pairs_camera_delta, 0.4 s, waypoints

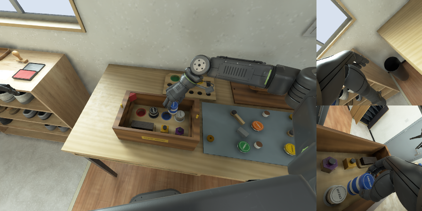R 67 -2 611, -4 51 86, -88 39 -28, 33, tips 13 17 104, 20 63 105, 5 63 105, -9 35 47, -18 36 43. L -540 -8 500, 0 58 81, -11 81 -58, 81, tips 13 10 103, 18 -89 104, 3 -90 105, -11 -90 102, -24 -88 86. Base. Head -9 54. Camera 1494, 0 -58 -81

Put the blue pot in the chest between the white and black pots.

R: position x=-27 y=+23 z=+45 rotation rx=+0.5 ry=-1.8 rz=-1.8 grip=-15 thumb thumb_x=+1 thumb_y=+18 thumb_z=-5 index index_x=-1 index_y=-9 index_z=-2 middle middle_x=+0 middle_y=-9 middle_z=-3 ring ring_x=+0 ring_y=+0 ring_z=+0 little little_x=+0 little_y=+0 little_z=+0 | L: position x=+0 y=+0 z=+0 | base forward=+0 left=+0 turn_left=+0.0 | head pan=+0.1 tilt=-0.1
